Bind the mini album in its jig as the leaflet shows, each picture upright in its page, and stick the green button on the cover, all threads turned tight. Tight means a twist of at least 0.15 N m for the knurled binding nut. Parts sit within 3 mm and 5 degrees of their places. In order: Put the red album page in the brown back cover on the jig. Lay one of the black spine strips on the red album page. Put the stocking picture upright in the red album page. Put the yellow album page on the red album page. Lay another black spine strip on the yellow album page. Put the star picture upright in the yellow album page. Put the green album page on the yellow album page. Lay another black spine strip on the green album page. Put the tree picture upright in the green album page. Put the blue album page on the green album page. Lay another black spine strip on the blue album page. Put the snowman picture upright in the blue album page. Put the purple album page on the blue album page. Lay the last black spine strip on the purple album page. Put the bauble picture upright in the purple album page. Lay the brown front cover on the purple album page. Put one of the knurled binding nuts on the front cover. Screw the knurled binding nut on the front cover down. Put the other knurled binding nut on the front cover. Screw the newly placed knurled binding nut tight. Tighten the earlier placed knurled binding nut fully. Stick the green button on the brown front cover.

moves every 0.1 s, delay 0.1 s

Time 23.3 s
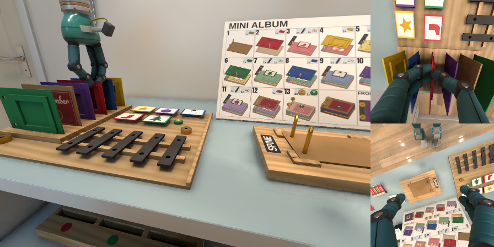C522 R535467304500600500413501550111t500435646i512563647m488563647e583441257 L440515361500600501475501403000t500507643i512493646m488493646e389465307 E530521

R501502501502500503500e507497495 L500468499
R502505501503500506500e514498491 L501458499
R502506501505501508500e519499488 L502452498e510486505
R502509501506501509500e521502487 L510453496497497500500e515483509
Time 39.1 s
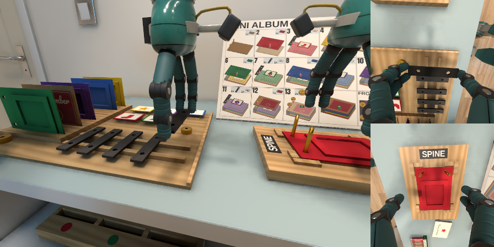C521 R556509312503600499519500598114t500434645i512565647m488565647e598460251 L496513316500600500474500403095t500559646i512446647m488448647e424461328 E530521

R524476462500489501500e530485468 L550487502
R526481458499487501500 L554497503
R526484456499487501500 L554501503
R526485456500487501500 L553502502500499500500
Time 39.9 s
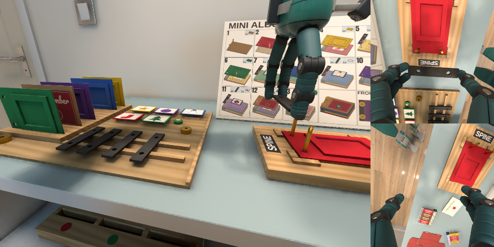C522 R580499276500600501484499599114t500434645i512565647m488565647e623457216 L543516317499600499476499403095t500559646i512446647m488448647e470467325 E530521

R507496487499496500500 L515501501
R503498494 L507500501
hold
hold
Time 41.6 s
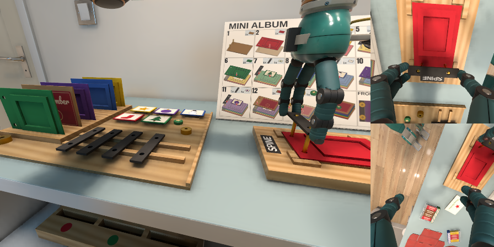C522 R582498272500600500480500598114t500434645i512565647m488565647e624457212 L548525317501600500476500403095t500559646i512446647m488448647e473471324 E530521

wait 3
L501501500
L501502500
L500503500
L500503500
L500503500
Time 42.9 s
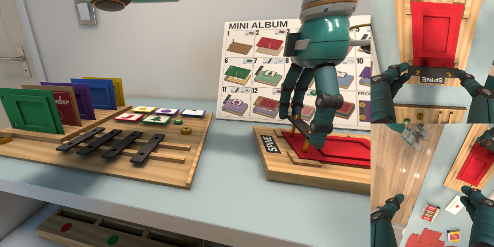C522 R582498272500600500480500598114t500434645i512565647m488565647e624457212 L548526317502600500476500403095t500559646i512446647m488448647e473472324 E530521

L500510500
L500512500
L500511500
L500507500
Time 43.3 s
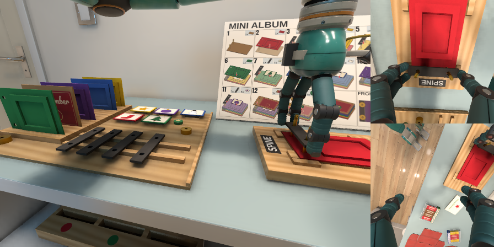C522 R582498272500600500480500598114t500434645i512565647m488565647e624457212 L548530317501600500476500403095t500559646i512446647m488448647e473474324 E530521

L500504500
hold
hold
Lt500493500i500507500m500505500
Lt500498500i500502500m500502500
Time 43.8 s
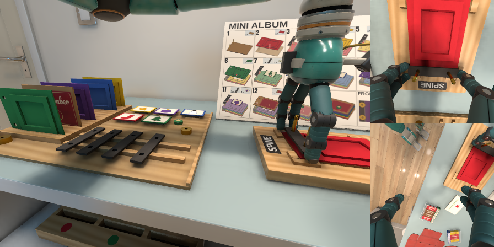C522 R582498272500600500480500598114t500434645i512565647m488565647e624457212 L548532317501600500476500403095t500559646i512446647m488448646e473475323 E530521

Lt500501500i500499500m500499500
Lt500502500i500497500m500498500
Lt500503500i500496500m500497500
Lt500503500i500495500m500495500
Li500494500m500491500
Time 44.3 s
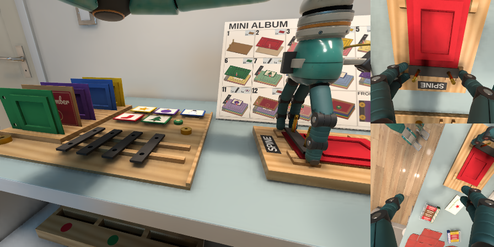C522 R582498272500600500480500598114t500434645i512565647m488565647e624457212 L548532317501600500476500403101t500562646i512443647m488445646e473475323 E530521

Lm500490500
Lm500495500
Lt500499500m500499500
L500499500m500502500
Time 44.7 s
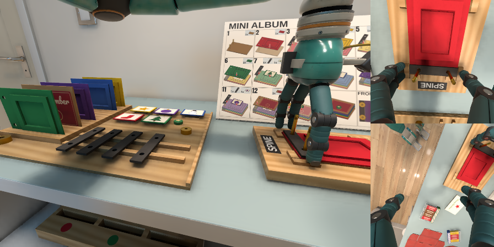C522 R582498272500600500480500598114t500434645i512565647m488565647e624457212 L548532317501600500476500403110t500564645i512438647m488437647e473475323 E530521

L500494500
L500488500m500501500
L500479500
L500473500
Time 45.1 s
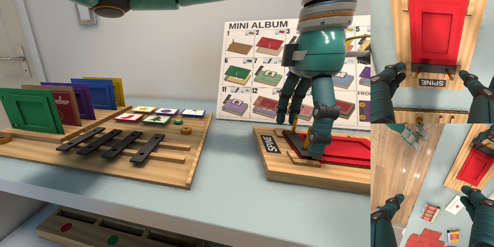C522 R582498272500600500480500598114t500434645i512565647m488565647e624457212 L548529317501600500476500403108t500563645i512438647m488438647e473474324 E530521

L500477500
L500485500
L500492500
hold
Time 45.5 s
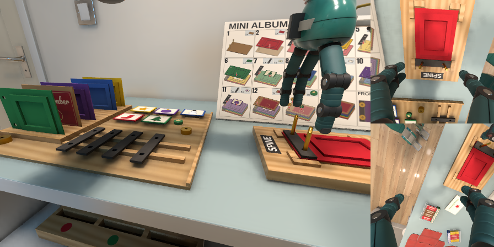C522 R582498272500600500480500598114t500434645i512565647m488565647e624457212 L548520317502600500476500403108t500563645i512438647m488438647e474469324 E530521

hold
L498497500t500496500i500504500m500504500
L495492502t500488500i500512500m500512500
L486489507m500512500
L477490511t500491500i500512500m500512500e477492508
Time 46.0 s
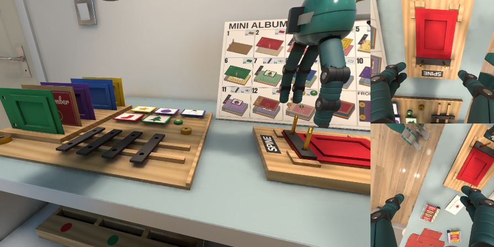C522 R582498272500600500480500598114t500434645i512565647m488565647e624457212 L546517318502600500476500403094t500556646i512446647m488445647e471468325 E530521

L466493516t500495500i500512500m500512500
L459495520t500496500i500512500m500512500
L455498521t500494500i500510500m500510500
L455501521t500492500i500505500m500505500
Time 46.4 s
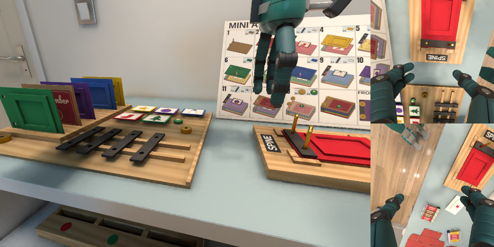C522 R582498272500600500480500598114t500434645i512565647m488565647e624457212 L531514325502600500476500403073t500549646i512459647m488459647e454466329 E530521

L455502522500501501500t500491500i500503500m500503500
L455502522t500496500i500501500m500501500
L454502521i500504500m500504500e457494496
L454502521t500497500i500501500m500501500
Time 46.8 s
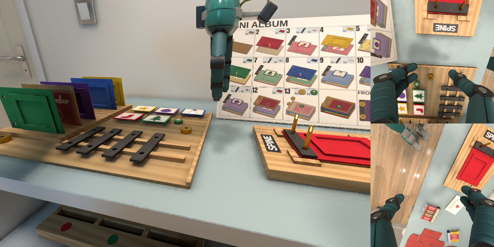C522 R582498272500600500480500598114t500434645i512565647m488565647e624457212 L511515334501600500475500403061t500541646i512463647m488463647e434465328 E530521

L454502522i500502500m500502500
L455502522500500501500t500493499i500504499m500504499
L455501522t500498500i500499500m500499500
L455502521
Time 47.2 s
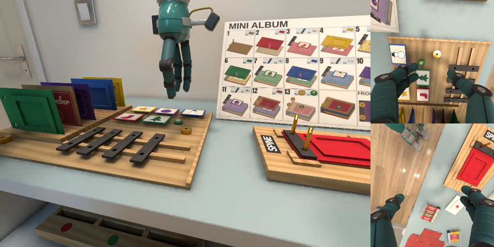C522 R582498272500600500480500598114t500434645i512565647m488565647e624457212 L491516344501600500475500403053t500536645i512466646m488466646e417463324 E530521

L455504521
L457505521501500501500i500499500m500499500
L463507518
L471509513
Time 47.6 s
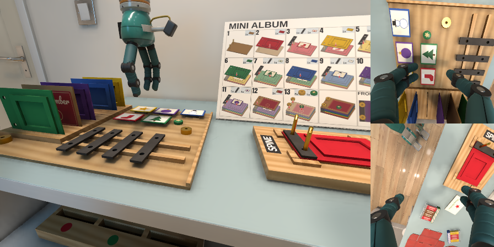C522 R582498272500600500480500598114t500434645i512565647m488565647e624457212 L471517353500600500475500403056t500537646i512464647m488464647e404462318 E530521

L482510508500501500500
L492508504e496496497
L497505502e499497499
hold
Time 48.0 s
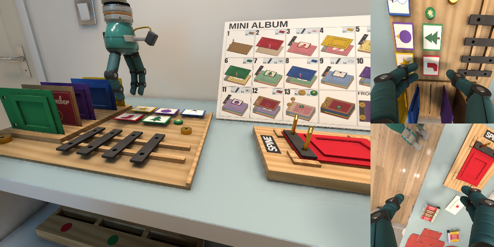C522 R582498272500600500480500598114t500434645i512565647m488565647e624457212 L465521356500600500474500403056t500537646i512464647m488464647e402460316 E530521

hold
hold
hold
L500504500
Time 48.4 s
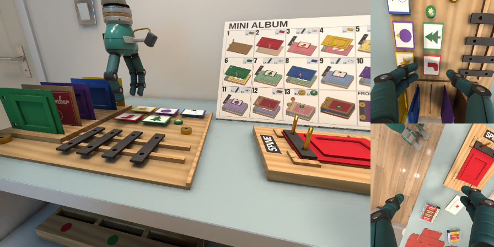C522 R582498272500600500480500598114t500434645i512565647m488565647e624457212 L464521356500600500474500403056t500537646i512464647m488464647e402461316 E530521

L498509501
L496516502
L494522503500499500500
L495524503
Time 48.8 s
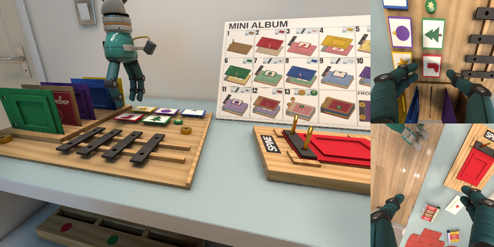C522 R582498272500600500480500598114t500434645i512565647m488565647e624457212 L463528356500600500475500403056t500537646i512464647m488464647e401463316 E530521

L497523502
L499518501
L500511500
L500505500
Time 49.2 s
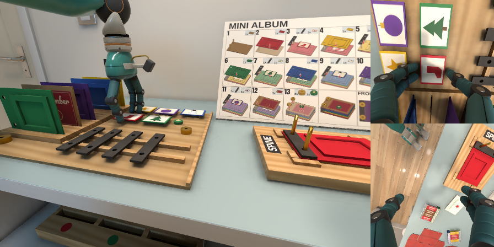C522 R582498272500600500480500598114t500434645i512565647m488565647e624457212 L462535357500600500475500403056t500537646i512464647m488464647e401465316 E530521

hold
hold
Lt500496500i500504500m500504500
Lt500495500i500505500m500505500
Lt500495500i500505500m500505500
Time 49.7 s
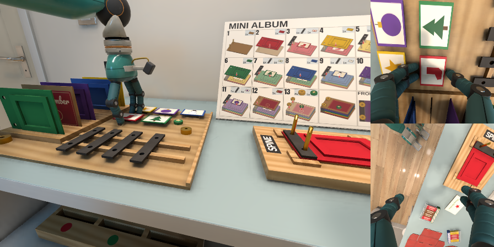C522 R582498272500600500480500598114t500434645i512565647m488565647e624457212 L462536357500600500475500403053t500536646i512466647m488466647e401466316 E530521

Lt500499500i500501500m500501500
Lt500496499i500503499m500503499
Lt500492498i500505499m500505499
L500499500t500491498i500507499m500506499
L500495500m500506499
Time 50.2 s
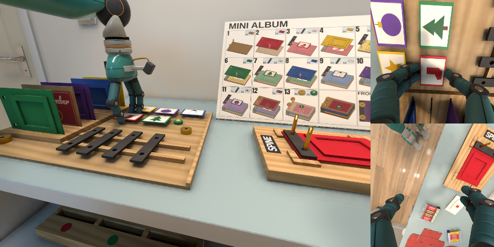C522 R582498272500600500480500598114t500434645i512565647m488565647e624457212 L462536357500600500475500403046t500532645i512469646m488469646e401466316 E530521

L500488499t500491499i500507499m500507499
L500478499
L502468499
L511462495
